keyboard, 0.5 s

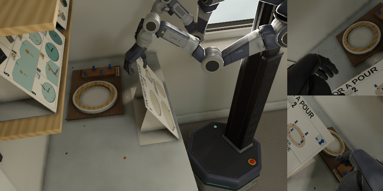R -16 825 1305, 0 100 0, -86 0 -51, 96, tips 15 -12 123, 21 106 124, 4 106 125, -13 107 122, -28 104 102. L -67 781 1002, 20 98 3, 97 -21 14, 45, tips 15 -17 124, 21 -77 125, 4 -77 125, -12 -77 122, -28 -80 110. Base. Camera 1088, -4 69 72, 100 5 0

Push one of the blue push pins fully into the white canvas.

L> d8 f41 w1 x17 thumb 0 -8 0 index 0 10 0 middle 0 10 0 ring 0 10 0 little 0 7 0
